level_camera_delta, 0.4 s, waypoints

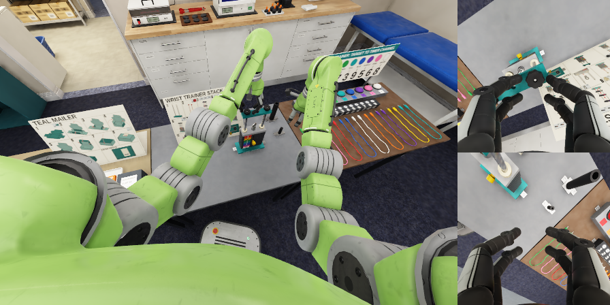R 313 543 502, 2 99 11, 50 -11 86, 40, tips 19 -28 147, 18 28 147, -18 28 147, -18 -28 146. L 88 494 519, 0 100 0, -97 0 22, 38, tips 19 27 147, 18 -27 147, -18 -27 147, -18 27 146. Base. Camera 807, 0 87 50, 100 0 0

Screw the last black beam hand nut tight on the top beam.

R500500500500500500499t500499499i500500500m500501500r500500500 L486500498500411500501t500500500i500500500m500500500r500500500 B500500500
